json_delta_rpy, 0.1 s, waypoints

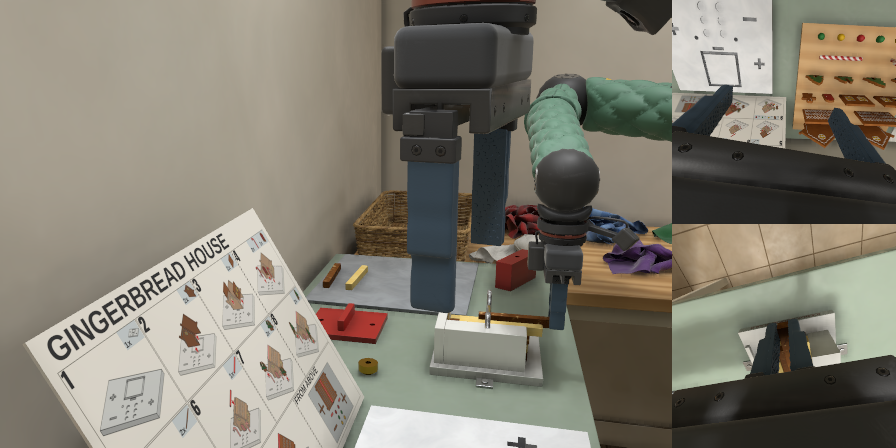R 520 52 77, -1 0 -100, -19 98 0, 12. L 519 631 347, 0 0 -100, 0 100 0, 110. Base. Camera 436 968 453, 42 -87 -25, -90 -43 -2

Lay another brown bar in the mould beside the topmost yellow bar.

{"right": {"position": {"x": 4.1, "y": 5.6, "z": -5.7}, "rotation": {"roll": 0.1, "pitch": -0.2, "yaw": 0.2}, "grip": 0.10}, "left": {"position": {"x": 0.0, "y": 0.3, "z": -0.1}, "rotation": {"roll": 0.1, "pitch": -0.1, "yaw": 0.0}}, "base": {"forward": 0.0, "left": -0.1, "turn_left": 0.0}}
